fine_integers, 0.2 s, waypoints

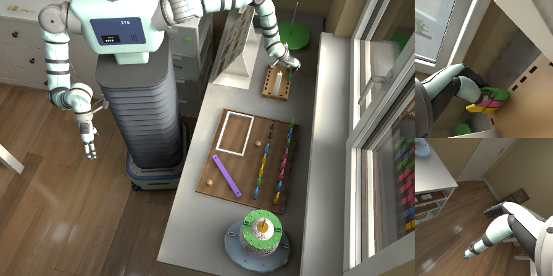R 456 -100 293, 0 0 -100, 100 0 0, 81, tips 13 -10 103, 18 89 104, 3 90 105. L -46 753 97, -21 12 -97, -26 -96 -7, 3, tips 12 -29 104, 17 -44 105, 3 -45 105. Base. Camera 1122 331 1405, -52 -1 -85, 3 100 -3
45563,-9971,29332,22215,22211,-42,8060,1266,-1034,10330,1781,8900,10427,341,8964,10528,-4618,75341,9700,-30012,3882,3381,276,1233,-2937,10396,1709,-4398,10536,350,-4548,10508,0,0,0

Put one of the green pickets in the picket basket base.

45631,-9974,29302,22218,22213,-27,8060,1258,-1031,10331,1784,8895,10429,337,8960,10529,-4638,75334,9335,-30009,3936,3471,0,1272,-3040,10345,1713,-4348,10489,349,-4545,10456,-18,23,-12
